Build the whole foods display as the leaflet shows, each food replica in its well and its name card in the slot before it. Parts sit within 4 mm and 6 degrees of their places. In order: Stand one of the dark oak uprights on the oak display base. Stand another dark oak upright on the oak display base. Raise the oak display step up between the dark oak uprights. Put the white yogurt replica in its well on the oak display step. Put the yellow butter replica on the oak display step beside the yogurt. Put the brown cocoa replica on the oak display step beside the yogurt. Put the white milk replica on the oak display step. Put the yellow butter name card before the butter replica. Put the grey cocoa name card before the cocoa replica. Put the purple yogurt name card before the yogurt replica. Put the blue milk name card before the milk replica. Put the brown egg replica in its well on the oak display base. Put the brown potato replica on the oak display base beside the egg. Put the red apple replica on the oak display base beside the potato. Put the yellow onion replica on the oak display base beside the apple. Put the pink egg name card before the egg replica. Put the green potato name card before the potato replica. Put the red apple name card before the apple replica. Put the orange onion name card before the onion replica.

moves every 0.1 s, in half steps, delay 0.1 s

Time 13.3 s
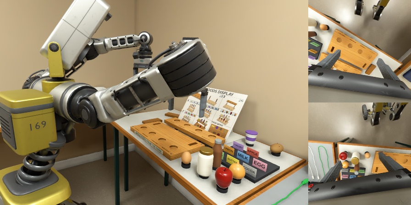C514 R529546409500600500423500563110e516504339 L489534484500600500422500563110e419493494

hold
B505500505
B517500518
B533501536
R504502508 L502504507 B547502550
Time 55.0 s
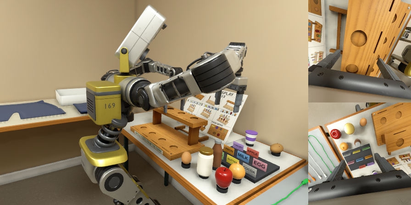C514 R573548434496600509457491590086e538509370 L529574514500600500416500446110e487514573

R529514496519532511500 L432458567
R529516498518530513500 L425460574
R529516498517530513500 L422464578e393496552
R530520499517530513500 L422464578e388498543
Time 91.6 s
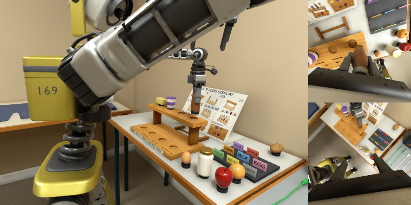C514 R540492398502587550600500495077e528472305 L550551478500600500505500400043e486495510

L460504600
L462512595
L470528570
L482542542
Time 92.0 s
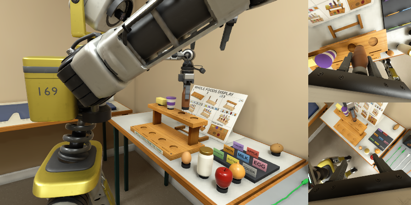C514 R540492398502587550600500495077e528472305 L542552499500600500505500400043e472498517

L494530517
L500510506
L500500500
hold
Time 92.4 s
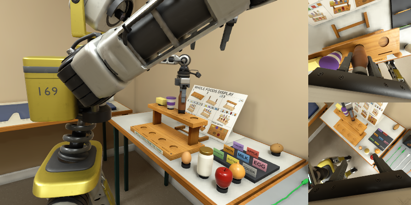C514 R540492398502587550600500495077e528472305 L539558505500600500505500400043e469501518

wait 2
L501502498
L501508498
L500512500
L500512500
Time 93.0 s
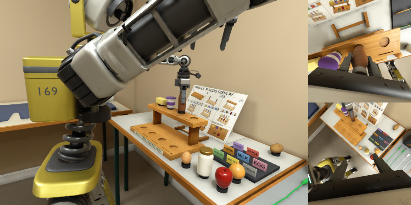C514 R540492398502587550600500495077e528472305 L539559504500600500505500400043e469501518

L500512500
L500512500
hold
hold
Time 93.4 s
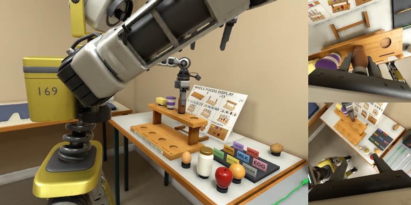C514 R540492398502587550600500495077e528472305 L540562504500600500505500400043e469502518

hold
L500502500498500499517
hold
hold
hold
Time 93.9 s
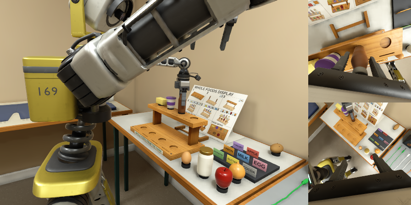C514 R540492398502587550600500495077e528472305 L539562504500600499505499400060e469502518

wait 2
L500476500500500500524
L500450500
L496436499
L489436494
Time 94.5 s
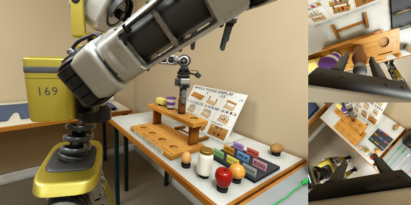C514 R540492398502587550600500495077e528472305 L540557504501600499505499400060e468501518

L463444478
L434454458
L417472443e440498512
L416490434
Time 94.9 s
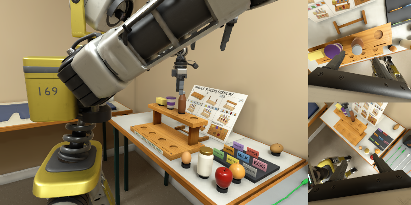C514 R540492398502587550600500495077e528472305 L532545500501600499505499400084e463499519

L435510418
L462524402
L492534395
L518538396
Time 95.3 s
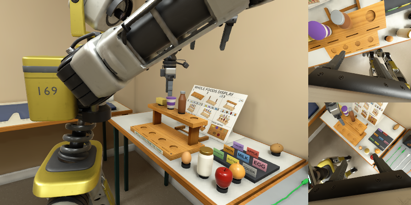C514 R540492399502587550600500495077e528472305 L519546483501600500505500400084e457499520

L537542401e599478469
L548542405500500500500e607482459
L556540408e608492451
L556540408e601500446
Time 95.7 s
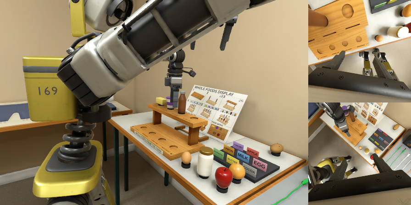C514 R540492398502587550600500495077e528472305 L525554462500600500505500400084e476496515

L558540408
L559542411
L559542411500500500500
L558544413
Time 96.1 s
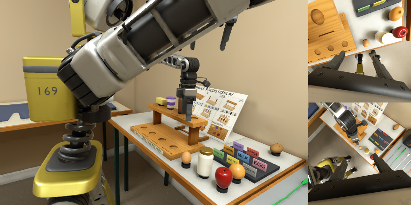C514 R540492398502587550600500495077e528472305 L537563443500600500505500400084e497497502

L556550414
L554556420
L544562435
L532562454
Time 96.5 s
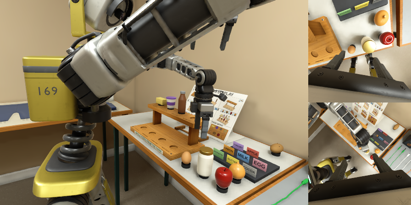C514 R540492398502587550600500495077e528472305 L549573425499600501505501400084e513503485

L517540478
L507514494
hold
hold
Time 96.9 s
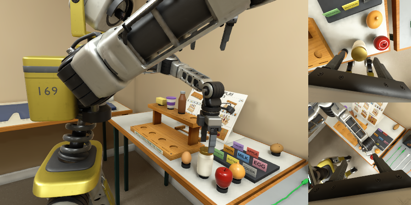C514 R540492398502587550600500495077e528472305 L553582418500600500505500400084e516508477

L499526502
L499552502e502520494
L499564502
L502558501
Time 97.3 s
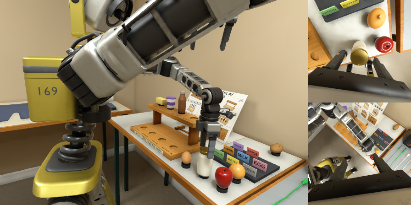C514 R540492398502587550600500495077e528472305 L553589418500600500505500400084e517510477

L500552500
L500542500
L499526502
hold
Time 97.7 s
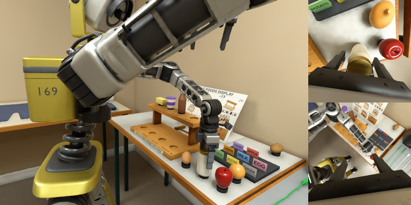C514 R540492398502587550600500495077e528472305 L553599419500600500505500400084e517516475

L500500500
hold
L500500500500500500468
L500500500
hold
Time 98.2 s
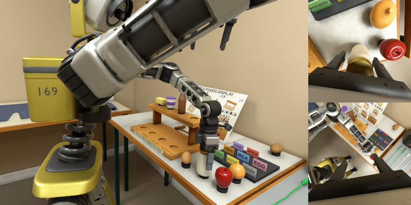C514 R540492398502587550600500495077e528472305 L553599419500600500505500400066e517517475

hold
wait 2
L501472503
L501442509
L500414522
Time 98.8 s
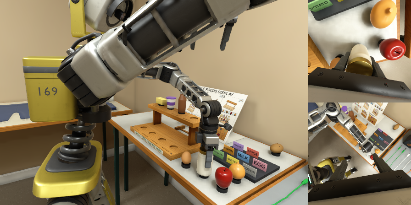C514 R540492398502587550600500495077e528472305 L553598419500600500505500400057e517516475

L499400532
L499394542
L500396547
L501400554
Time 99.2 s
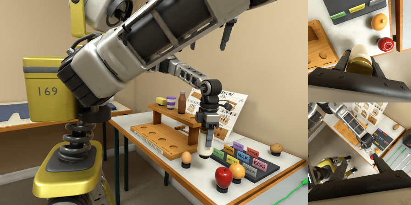C514 R540492398502587550600500495077e528472305 L553578425500600500505500400057e514505483

L501404560
L501414573e460456545
L501426584
L500452598
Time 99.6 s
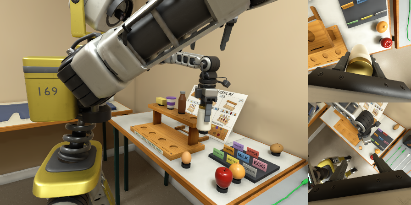C514 R540492398502587550600500495077e528472305 L553558438500600500505500400057e506495492

L500476609
L500492613500500500500
L500498613
L501506611
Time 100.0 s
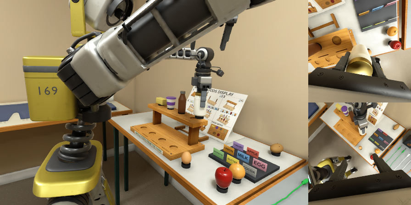C514 R540492398502587550600500495077e528472305 L553551460500600500505500400057e495494503

L501512605
L501528577
L500542545
L499532519
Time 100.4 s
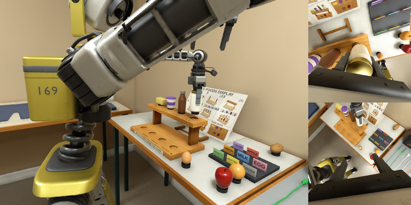C514 R540492399502587550600500495077e528472305 L553554481500600500505500400057e487498510

hold
hold
L501498498
hold
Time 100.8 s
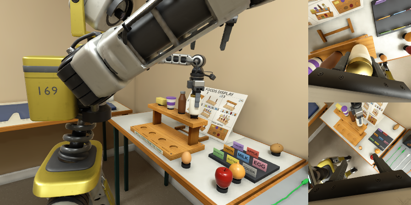C514 R540492398502587550600500495077e528472305 L553558484500600500505500400057e486500511

hold
L503504499e503494497
L503510499
L503512499
L501512498
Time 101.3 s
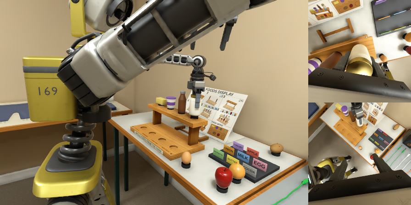C514 R540492398502587550600500495077e528472305 L553559484500600500505500400057e486499510

L500512500
L500512500
L500508500
hold
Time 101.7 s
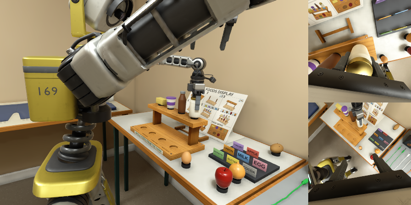C514 R540492399502587550600500495077e528472305 L553562484500600500505500400057e487500510

hold
hold
L500504500500500500517
hold
hold
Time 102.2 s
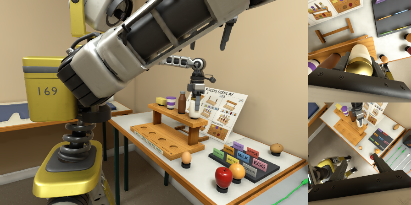C514 R540492398502587550600500495077e528472305 L553562483500600500505500400065e487500510

hold
hold
hold
L500474500
L500450500
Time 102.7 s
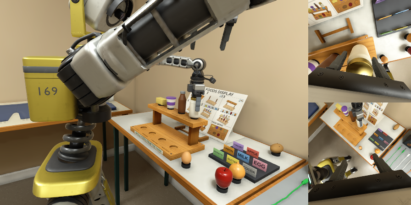C514 R540492398502587550600500495077e528472305 L553562483500600500505500400074e487500510

L500436500
L503434499
L507424494500508500500
L513416482499516497500
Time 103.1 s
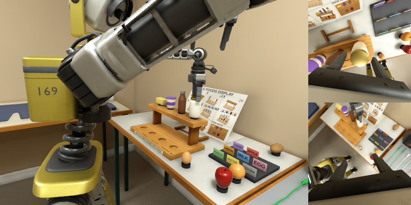C514 R540492398502587550600500495077e528472305 L554548483500600500504500400074e486496510

L535438453500526494500
L556470425499534491500
L568496410499538491500e563488447
L568508410497538490500
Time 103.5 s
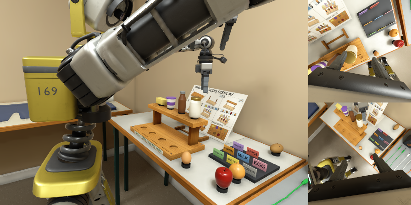C514 R540492398502587550600500495077e528472305 L562538472505600499484500401074e493491504

L562530414497538490500
L557554421495538490500
L550576435495538490500
L539588446495538490500
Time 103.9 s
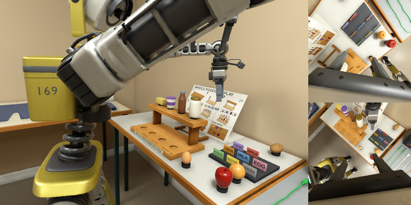C514 R540492398502587550600500495077e528472305 L575545454510599494457500410074e505493493

L531598456495538492500
L526602465493538491500
L522606470493538491500
L519606471493536491500
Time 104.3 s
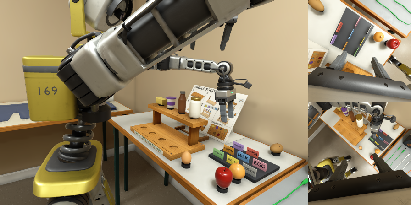C514 R540492398502587550600500495077e528472305 L582566445514598487433499426074e511505488

L517606472494534493500
L516604474493532495500
L513596477495522496500
L511582483499510497500
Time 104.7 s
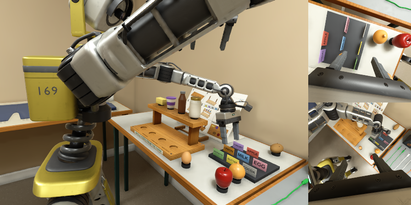C514 R540492398502587550600500495077e528472305 L585589440513597479417499444074e514518482

L505548491
hold
hold
hold
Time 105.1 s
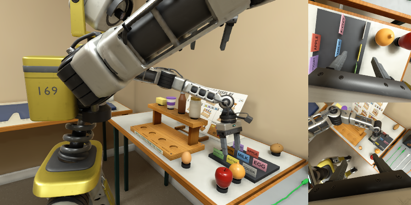C514 R540492398502587550600500495077e528472305 L586597438514597478416500446074e515525477

hold
hold
L504518495498500499460
L507536492498500499460
L506544489500500500463
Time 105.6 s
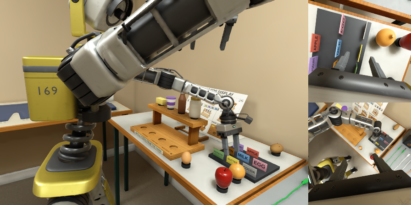C514 R540492398502587550600500495077e528472305 L587600437514596478416500446044e515525476

L505538491
L502524494
L501510498
hold
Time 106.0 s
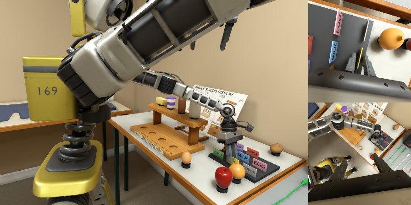C514 R540492398502587550600500495077e528472305 L588606436514596478416500446022e515530471

hold
L500500500500500500478
hold
hold
hold
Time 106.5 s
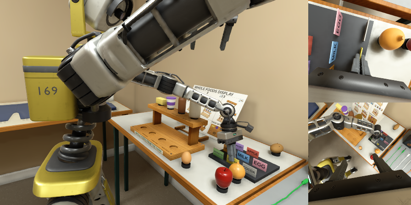C514 R540492398502587550600500495077e528472305 L588606436514596478416500446001e516530471

hold
hold
L500474500
L500448500
L495428496
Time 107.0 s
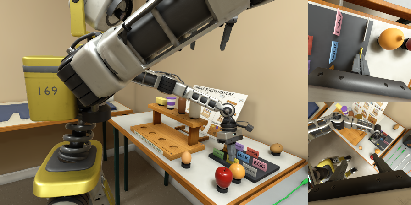C514 R540492398502587550600500495077e528472305 L588605436514597478416500446001e516529472

L488420491
L484406485e496442533
L477396483e494438532
L469394486501500503500e491438531
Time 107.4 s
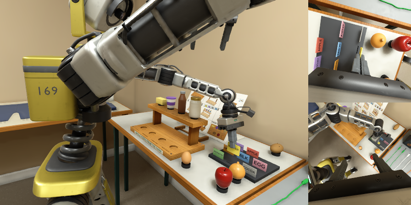C514 R540492398502587550600500495077e528472305 L586587434515596478416500446001e515519479

L459400495e487440536
L447414516503500503500e471446549
L435430542e456462565
L427450564e442474576
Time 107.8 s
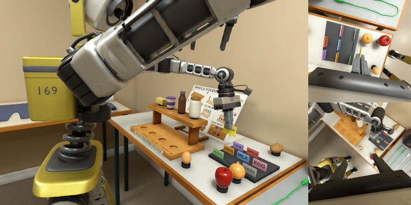C514 R540492398502587550600500495077e528472305 L577567434514597479416500446001e511506487

L424470576501502503500
L424486583
L425494587503500503500
L426500590
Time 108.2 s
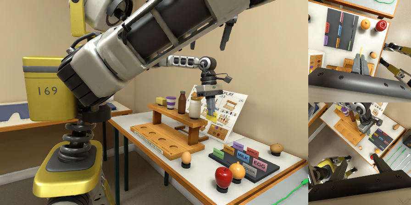C514 R540492398502587550600500495077e528472305 L562559449513597480416500446001e497502503

L426502590
L428502589501500503500
L428502589503500503500
L428502589
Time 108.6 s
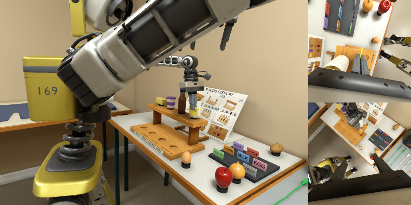C514 R540492398502587550600500495077e528472305 L546558467512598482416500446001e478504515

L427502588504500501500
L427502588
L429500587503500503500
L429500587
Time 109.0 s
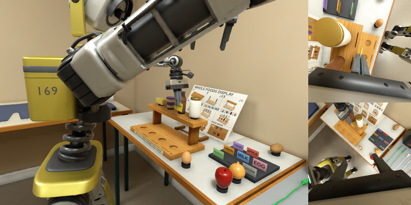C514 R540492398502587550600500495077e528472305 L530559486511598484416501446001e457506521

L429502587
L427502588503500503500
L427500588
L431500587
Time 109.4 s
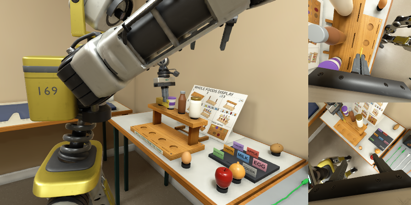C514 R540492398502587550600500495077e528472305 L515559504509598485416500446001e438508521

Re500500500 L432502590504500501500e439514486
L435502593
L443502594
L471504594501500503500
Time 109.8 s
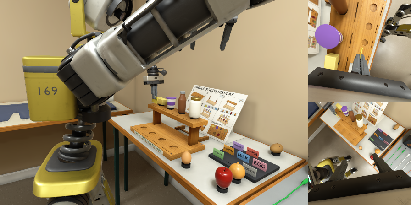C514 R540492398502587550600500495077e528472305 L500559524509599487416500446001e425510517

L502508586
L519528558
L520544531
L513534511
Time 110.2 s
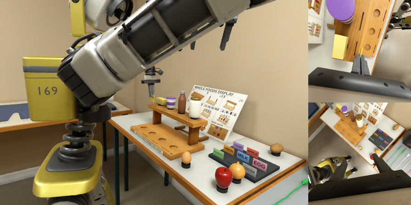C514 R540492398502587550600500495077e528472305 L498562541508599487416499446001e428509518

L506514502
hold
L501500498502500501500
hold
